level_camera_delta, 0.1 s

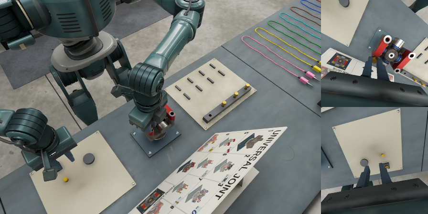R -270 599 209, 0 100 -1, -78 0 -63, 27. L -25 559 304, 1 100 0, 55 -1 84, 14. Base. Camera 716, 1 83 55, 100 -1 0

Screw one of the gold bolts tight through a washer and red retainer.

R500500500 L498500500501561500497
